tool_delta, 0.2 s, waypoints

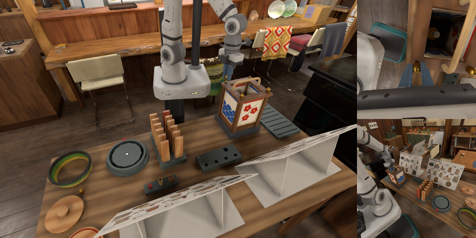R 224 415 763, 1 100 0, 51 -1 -86, 17. Base. Camera 693, -1 67 74, 100 2 0

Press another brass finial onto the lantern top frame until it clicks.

R498501506500500500483 B500500500
